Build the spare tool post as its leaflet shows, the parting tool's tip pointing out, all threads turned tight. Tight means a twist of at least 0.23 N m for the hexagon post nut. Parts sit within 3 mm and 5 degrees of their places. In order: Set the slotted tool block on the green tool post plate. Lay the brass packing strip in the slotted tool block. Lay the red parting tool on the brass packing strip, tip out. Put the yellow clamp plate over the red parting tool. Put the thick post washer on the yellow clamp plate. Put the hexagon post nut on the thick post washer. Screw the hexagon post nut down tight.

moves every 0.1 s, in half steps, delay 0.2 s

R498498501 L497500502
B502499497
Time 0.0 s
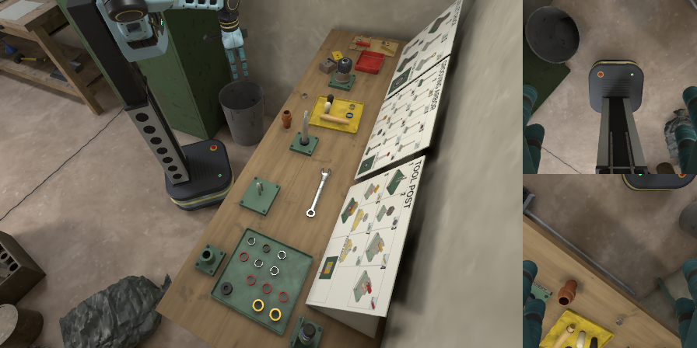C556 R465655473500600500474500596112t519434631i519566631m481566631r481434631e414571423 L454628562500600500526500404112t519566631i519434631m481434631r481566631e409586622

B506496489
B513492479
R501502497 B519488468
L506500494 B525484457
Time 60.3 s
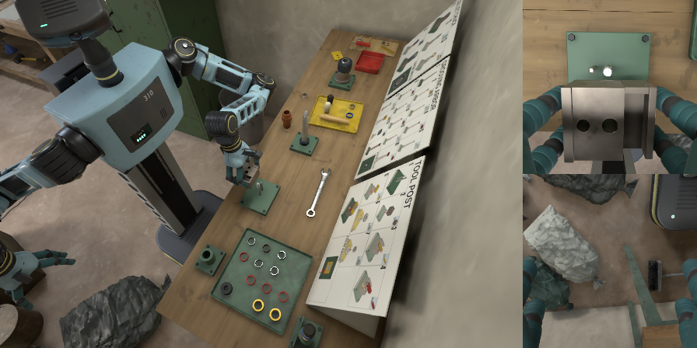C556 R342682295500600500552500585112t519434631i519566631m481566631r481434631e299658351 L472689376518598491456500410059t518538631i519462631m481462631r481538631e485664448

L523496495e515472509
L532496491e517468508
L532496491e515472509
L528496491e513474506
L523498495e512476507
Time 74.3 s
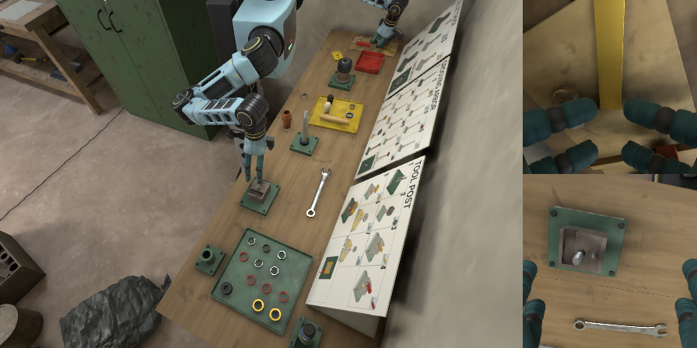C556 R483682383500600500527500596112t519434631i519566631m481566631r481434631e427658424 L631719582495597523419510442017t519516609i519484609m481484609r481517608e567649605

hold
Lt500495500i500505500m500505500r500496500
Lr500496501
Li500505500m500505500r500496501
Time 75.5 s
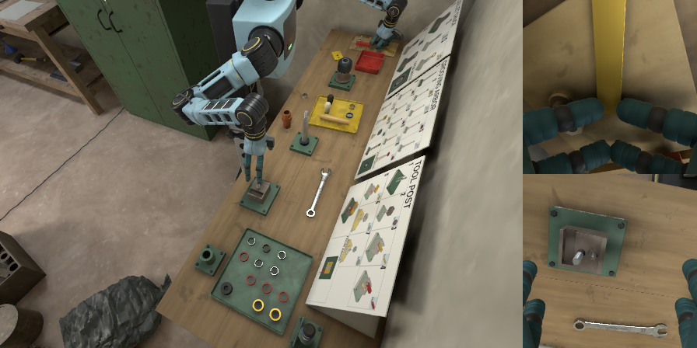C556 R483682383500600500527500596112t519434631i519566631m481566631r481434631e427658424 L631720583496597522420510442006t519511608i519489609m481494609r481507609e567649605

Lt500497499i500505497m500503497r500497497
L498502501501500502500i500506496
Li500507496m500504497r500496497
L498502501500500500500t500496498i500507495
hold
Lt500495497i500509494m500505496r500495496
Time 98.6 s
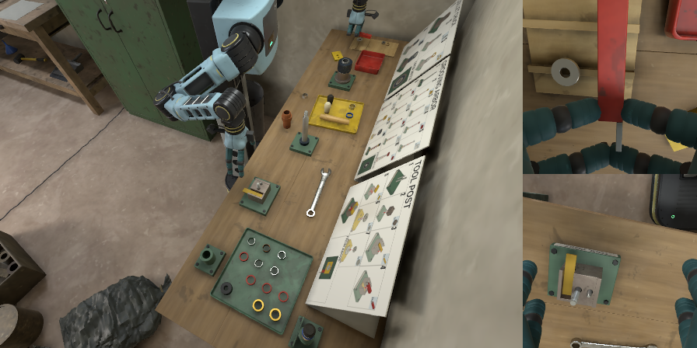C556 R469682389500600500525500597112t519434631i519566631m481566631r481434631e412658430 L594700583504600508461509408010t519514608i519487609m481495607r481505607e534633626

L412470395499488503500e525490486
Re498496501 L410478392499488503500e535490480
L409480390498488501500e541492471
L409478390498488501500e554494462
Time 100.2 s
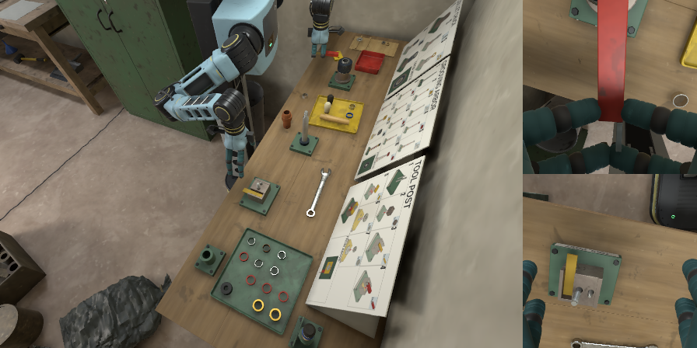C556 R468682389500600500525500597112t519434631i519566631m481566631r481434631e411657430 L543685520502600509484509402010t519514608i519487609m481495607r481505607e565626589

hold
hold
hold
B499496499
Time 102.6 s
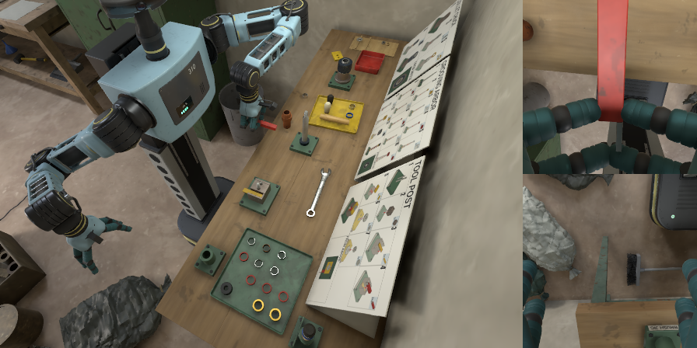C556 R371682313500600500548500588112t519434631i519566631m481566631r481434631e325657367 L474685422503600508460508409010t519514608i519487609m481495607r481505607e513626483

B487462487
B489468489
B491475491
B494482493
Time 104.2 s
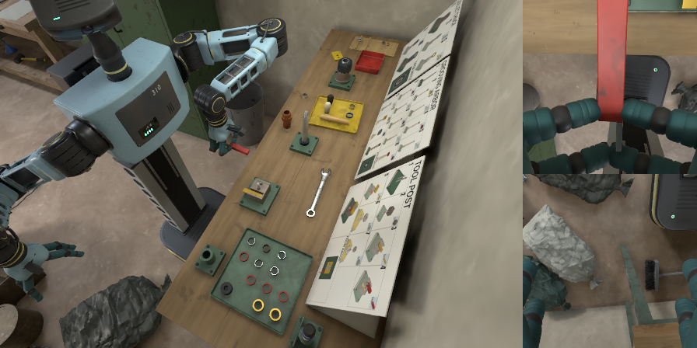C556 R346682300500600500553500585112t519434631i519566631m481566631r481434631e304657356 L456685403504600507455508411010t519514608i519487609m481495607r481505607e498626461

L523504437
L535514415
L541528399
L542550396
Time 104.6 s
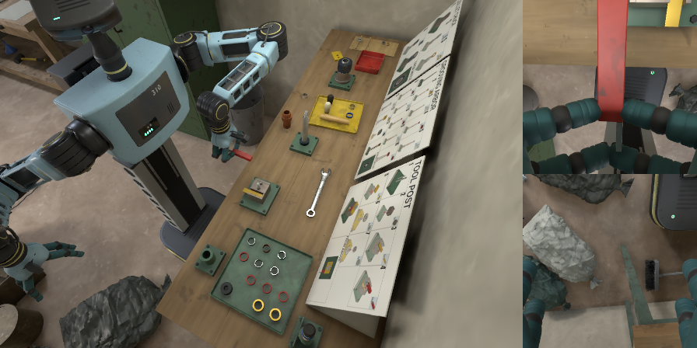C556 R346682300500600500553500585112t519434631i519566631m481566631r481434631e304657356 L461687391503600508455509411010t519514608i519487609m481495607r481505607e498627454

L537568407
L527578435
L516576463
L508554483
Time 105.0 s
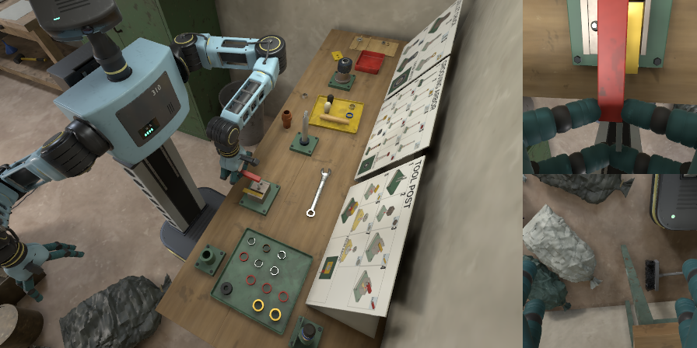C556 R346682300500600500553500585112t519434631i519566631m481566631r481434631e304657356 L466698377503600509455509411010t519514608i519487609m481495607r481505607e496632442

hold
hold
L499502503499500498500
hold
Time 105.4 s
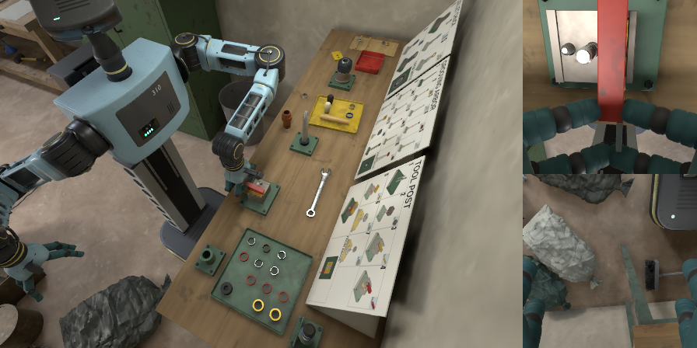C556 R346682300500600500553500585112t519434631i519566631m481566631r481434631e304657356 L467703375504600508455509411010t519514608i519487609m481495607r481505607e495635440

L499498503
L496504505
L490512507
L484520508
L483522506
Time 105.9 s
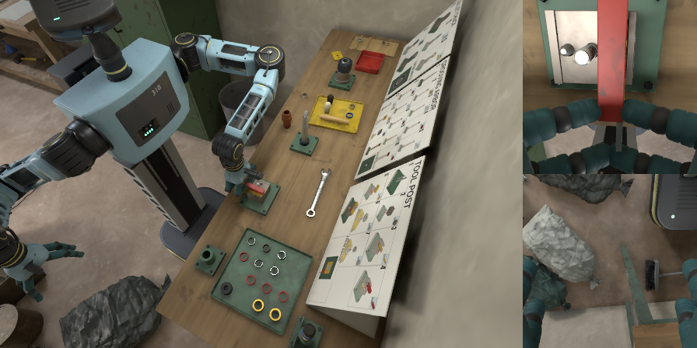C556 R346682300500600500553500585112t519434631i519566631m481566631r481434631e304657356 L467704376504600508455509411010t519514608i519487609m481495607r481505607e495636440

L487518506
L492514505
L496510505t500493496i500513490
L499506506
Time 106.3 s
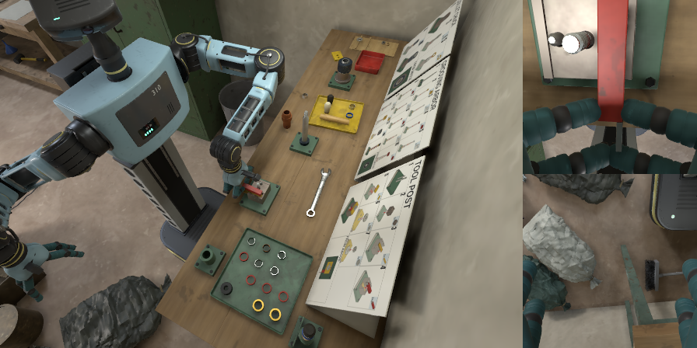C556 R346682300500600500553500585112t519434631i519566631m481566631r481434631e304657356 L464707376504600508455509411010t519514608i519487609m481495607r481505607e495637439

L501504504
L501502504
L501502504
L499504503
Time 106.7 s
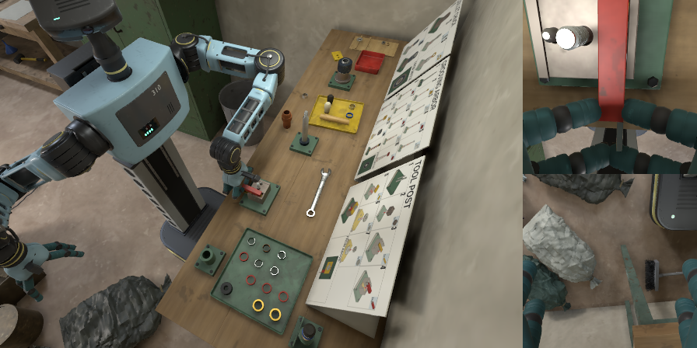C556 R346682300500600500553500585112t519434631i519566631m481566631r481434631e304657356 L464708377504600508455509411010t519514608i519488608m481495607r481505607e495638440

L499506503
L499510503
L501512502
L503516501
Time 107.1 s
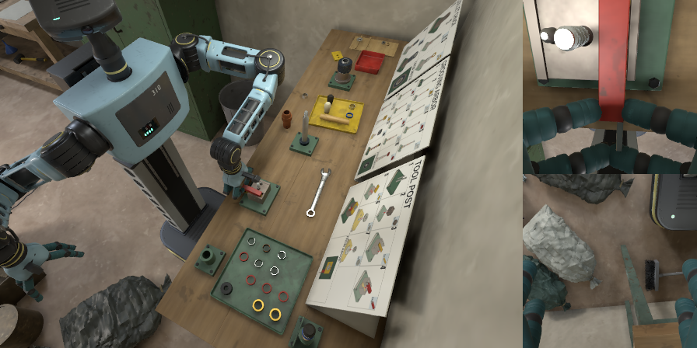C556 R346682300500600500553500585112t519434631i519566631m481566631r481434631e304657356 L464710377504600508455509411010t519514608i519488608m481495607r481505607e495638440

L503514501
hold
L501504502
hold
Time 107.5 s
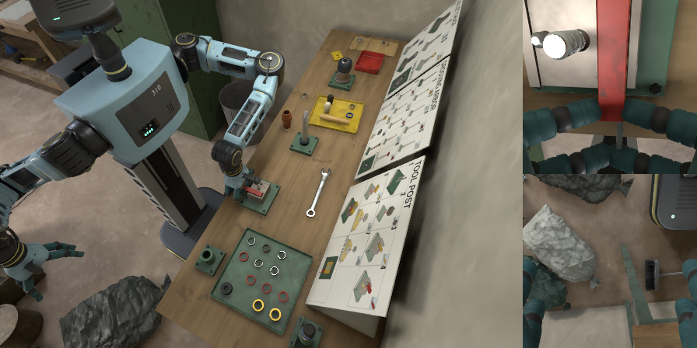C556 R346682300500600500553500585112t519434631i519566631m481566631r481434631e304657356 L465712376504600508455509411010t519514608i519488608m481495607r481505607e495639439

hold
Li500511492r500491494
Lt500498505i500507501m500503504r500497504
Lt500514519i500488519m500484521r500517521
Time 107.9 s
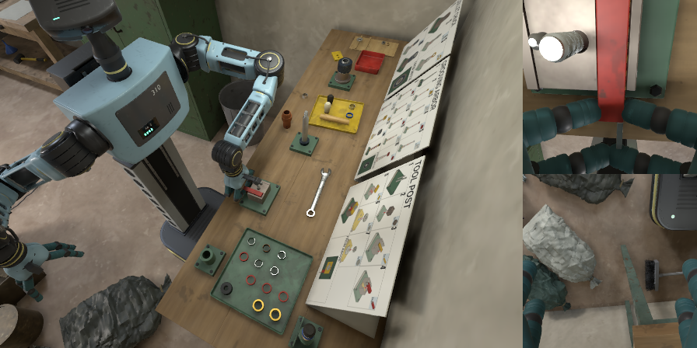C556 R346682300500600500553500585112t519434631i519566631m481566631r481434631e304657356 L465712376504600508455509411010t519514608i519488608m481495607r481505607e495640439

Lt500535523i500462524m500456525r500544525
Lt500545516i500449517m500443517r500553518
Lt500538505r500547506
Lt500523499
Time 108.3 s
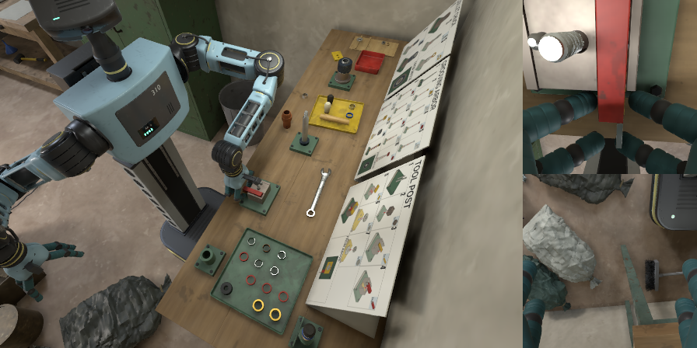C556 R346682300500600500553500585112t519434631i519566631m481566631r481434631e304657356 L465712376504600508455509411052t519536630i519468630m481471630r481529630e495639439

Li500490498m500489498
hold
L499496503t500495499i500505499m500505499r500496499
L499480503500498500500t500488500i500512500m500511500r500489500
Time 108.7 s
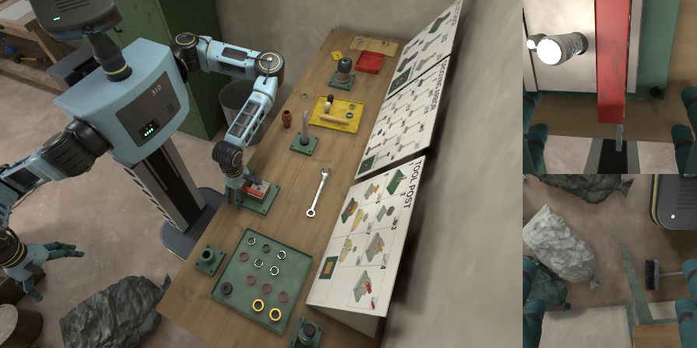C556 R346682300500600500553500585112t519434631i519566631m481566631r481434631e304657356 L465712376504600508455509411112t518566631i519436631m481436632r481565632e495640439

L501460504500492500500t500488500m500511500
L505434516499474498500t500488500i500511500m500511500r500490500
L511416531499452498500t500489500i500511500m500511500r500490500
L525416560498432497500t500488500i500511500m500511500r500490500e518456567
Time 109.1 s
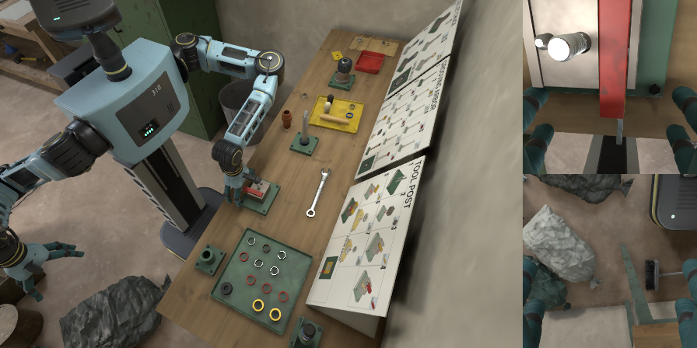C556 R346682300500600500553500585112t519434631i519566631m481566631r481434631e304657356 L465709376504600508458509410092t519554631i519446631m481445632r481556632e495637440

L536430589498420497500t500488500i500511500m500511500r500490500
L547450612498414497500t500495500i500509500m500510500r500490500
L550464625499410498500t500496500i500504500m500504500r500491500
L554474630499410498500i500503500m500504500r500497500
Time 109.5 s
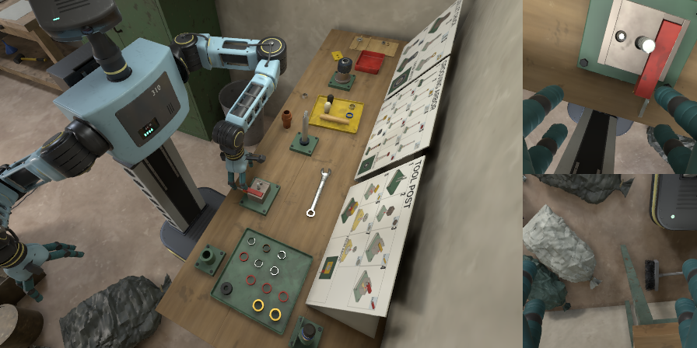C556 R346682300500600500553500585112t519434631i519566631m481566631r481434631e304657356 L469696386503600507493507401065t519540631i519458631m481458632r481545632e498631455

L553478633499410498500r500497500
L553480633499410498500t500496499i500507499m500507499r500495499
L553482633498410497500t500499500i500501500m500501500r500498500
L553482633498410497500r500499500
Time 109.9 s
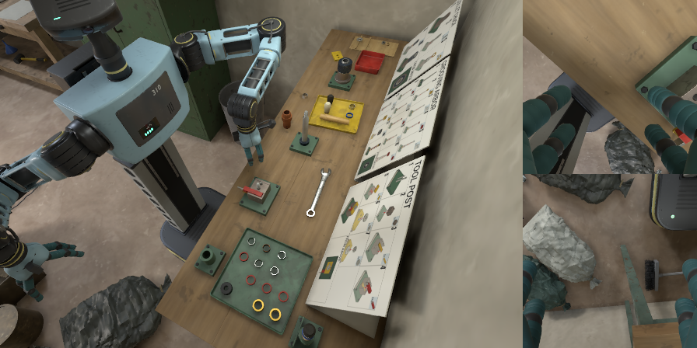C556 R346682300500600500553500585112t519434631i519566631m481566631r481434631e304657356 L479691409500600505547505412058t519537631i519463631m481463631r481538632e495630480

L552482631496410498500m500498500r500501500
L552482626496412498500i500499500
L548482621496418498500
L543484606496428498500
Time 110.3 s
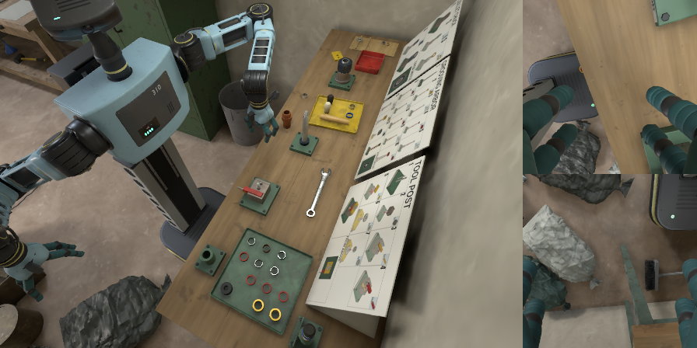C556 R346682300500600500553500585112t519434631i519566631m481566631r481434631e304657356 L487688427499600503580502441057t519537631i519463631m481463631r481537632e482631504

L532488586497442499500
L520492556499462498500
hold
L505498511502492499500
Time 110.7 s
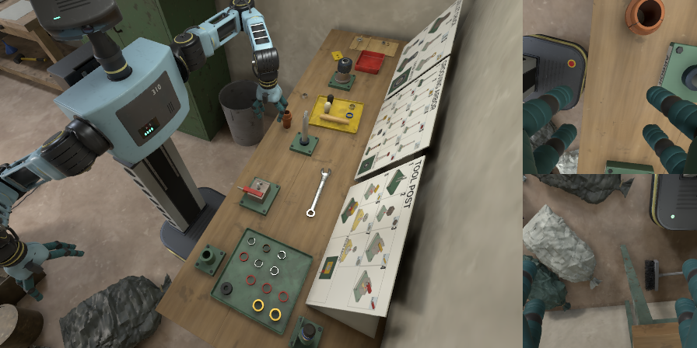C556 R346682301500600500553500585112t519434631i519566631m481566631r481434631e304657356 L494686443500600499597500475058t519537631i519463631m481463631r481537631e469632516

L502500503
hold
hold
hold
